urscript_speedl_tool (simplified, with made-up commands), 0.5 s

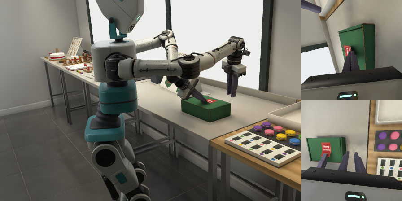R 381 420 1369, 0 98 20, 38 19 -90, 22. L 262 487 1496, 64 66 40, -55 76 -35, 0. Base. Camera 582, -2 30 95, 100 6 0

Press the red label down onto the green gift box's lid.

right: speedl(in_tool([0.000, 0.000, 0.000, 0.00, 0.00, 0.00]), a=5)
right: rq_move(211)
left: speedl(in_tool([0.000, 0.000, 0.000, 0.00, 0.00, 0.00]), a=5)
left: rq_move(238)
set_base([0.000, 0.000, 0.000])
